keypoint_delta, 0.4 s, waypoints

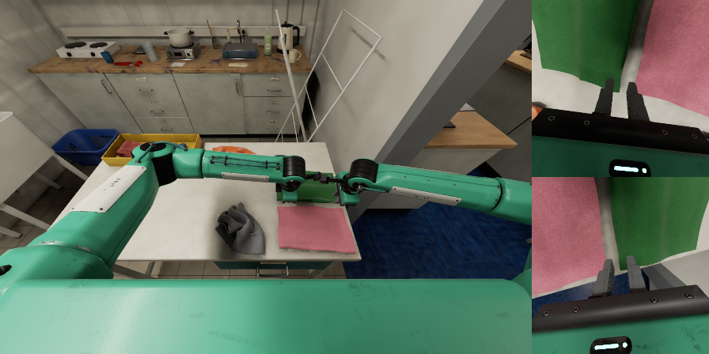R 276 596 365, 0 97 22, 0 -22 97, 20. L 78 596 374, 0 98 21, 0 21 -98, 20. Base. Head 0 52. Camera 1517, 0 79 62, 100 0 0

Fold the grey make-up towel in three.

R508417544500498455500512457 L369417525502499455501513457 B500500500 E500500
